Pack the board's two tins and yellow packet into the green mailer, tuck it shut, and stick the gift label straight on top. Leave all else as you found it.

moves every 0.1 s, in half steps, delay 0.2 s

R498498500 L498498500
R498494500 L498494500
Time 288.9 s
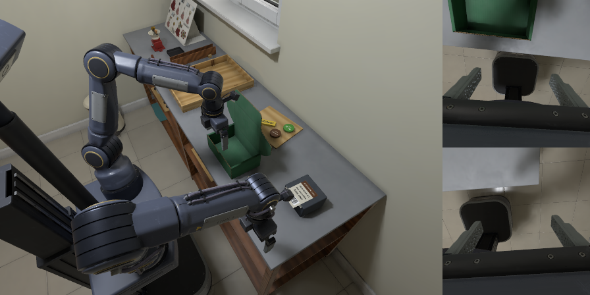C550 R512677319500600500550500413110e449587285 L483665403500600500550500413110e407589412

R498482500e500484500 L498482500e500484500
R496466501e500466500 L496468499e500466500
R496454501e500456500 L496454501e500456500
R498444498e498456498 L496444501e498456500
R498446500e498456498 L498446500e500456500
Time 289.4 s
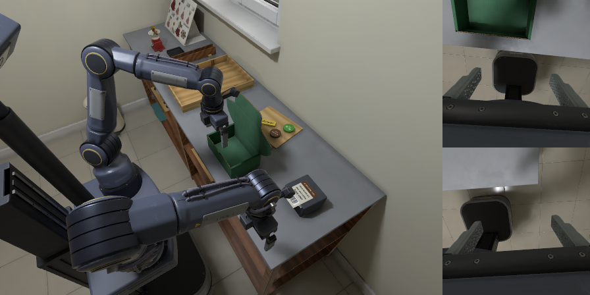C550 R512672319500600500550500413110e449583285 L483660403500600500550500413110e407585412

R498454500e500458500 L498454500e502458500
R498460500e502458502 L498460500e502460500
R498458500e502458502 L498458500e500458500
R498456500e502458502 L498458500e500458500
R498456500e500458500 L498458500e502458500
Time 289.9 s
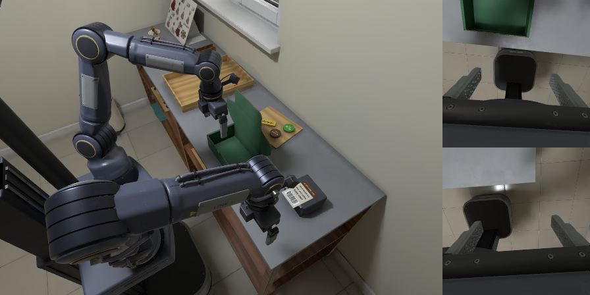C550 R512660319500600500550500413110e448572285 L483648403500600500550500413110e407574412

R498462500e502458502 L498462500e502460502
R498474500e507462503 L498474498e502462502
hold
R496498499 L496498501
hold
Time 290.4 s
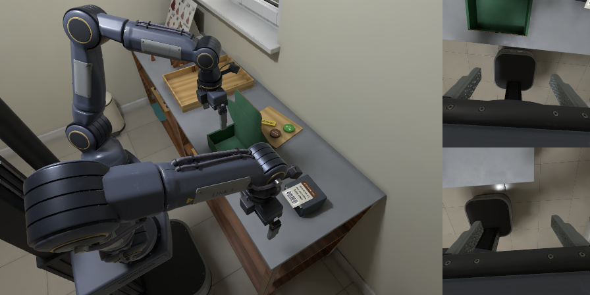C550 R512651319500600500550500413110e449561285 L483639403500600500550500413110e407563412

hold
hold
R504506483500506498500
R511518460500512498500
R522532435500522498500
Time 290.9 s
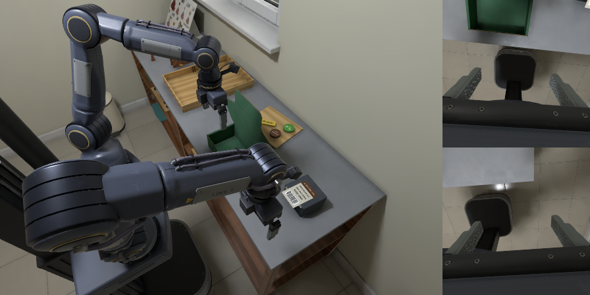C550 R512651319500600500549500413110e449560285 L483639403500600500550500413110e407562412

R528540418500528498500
R530544409499532496500
R530546407497534495500
R532544407497536495500
R532544407497538495500
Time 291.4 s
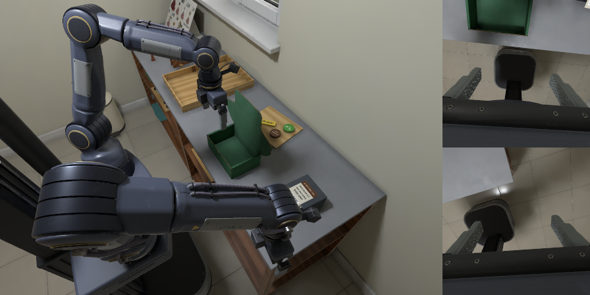C550 R519661299502600499528499404110e452561285 L483639403500600500550500413110e407562412

R532542408497538495500
R532544407499538494475
R530542409499538494500
R530542409499538494500
R530540409499538494500
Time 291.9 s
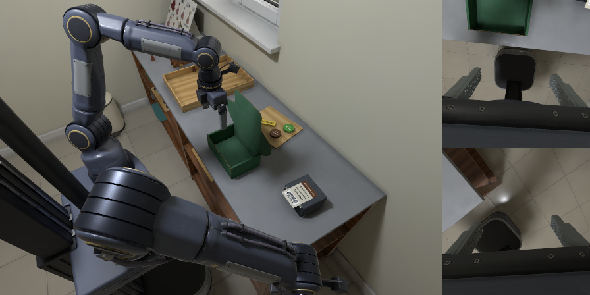C550 R528674274505600496493496400108e463566285 L483639403500600500550500413110e407562412

R530540409501538496500
R532542407501538496500
R534542406501538496500
R533542404501536496500
R530540407501534496500
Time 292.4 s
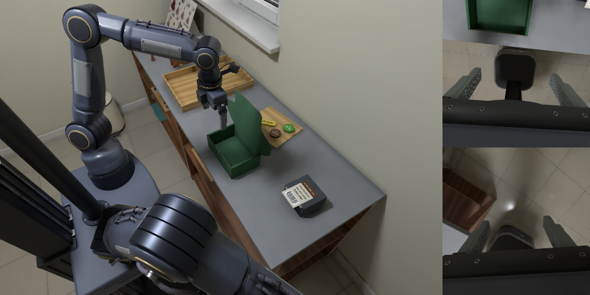C550 R537685250507600494459498409085e477576281 L483639403500600500550500413110e407562412

R530538407499534496500
R531536411500532498500
R526530426500524498500
R516520451500516498500
R507508476
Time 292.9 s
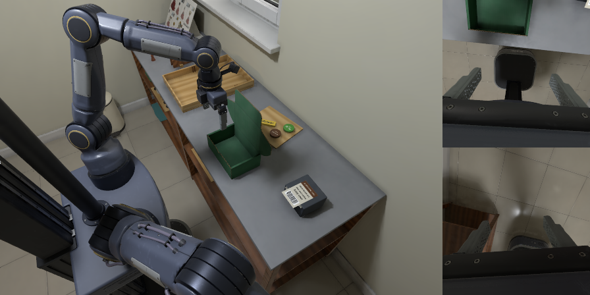C550 R546697225507600493433499426085e489594271 L483639403500600500550500413110e407562412

R501502494500502498500
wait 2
R498496500
hold
B501501502
B503502509
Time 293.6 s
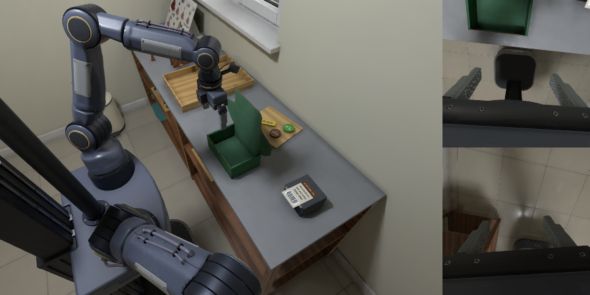C550 R548699220507599493429500429085e491600268 L483639403500600500550500413110e407562412

B505504518
B508507528
B511510537
B513512546
B515514554
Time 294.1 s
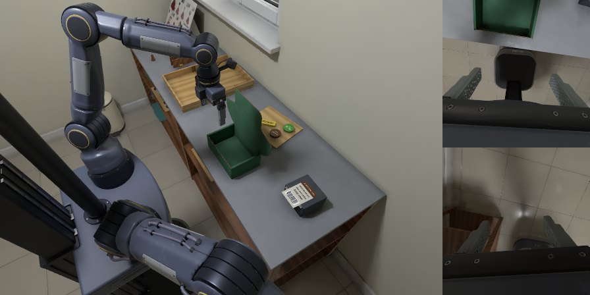C550 R555699230508599493433500426085e496600275 L481639410500600500554500416110e404562416

B517516562
B519518569
B520519575
B521520576
B523522582
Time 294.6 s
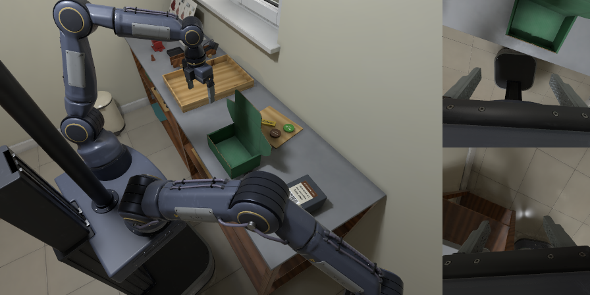C550 R577699278509599495450500414085e510600310 L468639438500600500570500429110e392562428

B523522584
B523522585
B523522584
B523522583
B521521578
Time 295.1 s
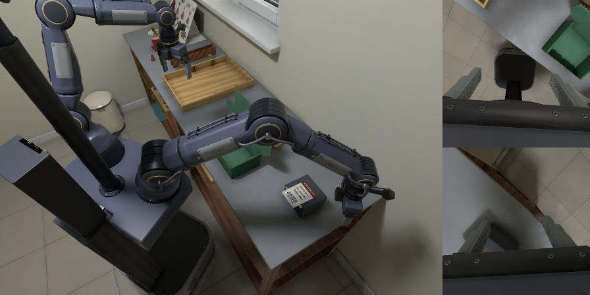C550 R591699351510599498477500403085e518600362 L440639473500600500588500452110e370562441

B520520574
B519518570
B518516563
B516514556
B514513549
